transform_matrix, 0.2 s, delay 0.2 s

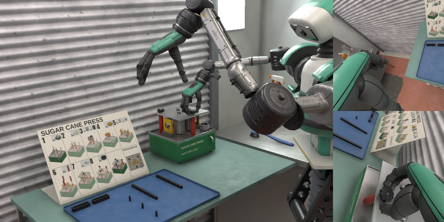R 441 -530 230, -1 -1 -100, 86 50 -1, 33, tips 12 22 124, 24 71 126, 5 69 125, -10 40 61, -22 40 54. L 504 207 526, 0 0 -100, -100 0 0, 96, tips 15 12 123, 21 -106 124, 4 -106 125, -13 -107 122, -28 -104 102. Base. Camera 404 1315 739, 8 -96 -26, -100 -8 -4
right matrix: -0.504 0.864 -0.006 0.441 0.864 0.504 -0.010 -0.530 -0.005 -0.010 -1.000 0.230; gripper: 0.033; thumb: 0.012 0.022 0.124; index: 0.024 0.071 0.126; middle: 0.005 0.069 0.125; ring: -0.010 0.040 0.061; little: -0.022 0.040 0.054
left matrix: 0.001 -1.000 0.000 0.504 -1.000 -0.001 -0.002 0.207 0.002 0.000 -1.000 0.526; gripper: 0.096; thumb: 0.015 0.012 0.123; index: 0.021 -0.106 0.124; middle: 0.004 -0.106 0.125; ring: -0.013 -0.107 0.122; little: -0.028 -0.104 0.102
base: 0.000 0.000 0.000

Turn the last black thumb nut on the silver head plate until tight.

right matrix: -0.987 0.163 0.003 0.442 0.163 0.987 -0.004 -0.531 -0.004 -0.003 -1.000 0.230; gripper: 0.022; thumb: 0.015 0.028 0.124; index: 0.024 0.065 0.125; middle: 0.006 0.065 0.125; ring: -0.010 0.040 0.066; little: -0.021 0.039 0.059
left matrix: 0.001 -1.000 -0.001 0.504 -1.000 -0.001 -0.002 0.207 0.002 0.001 -1.000 0.526
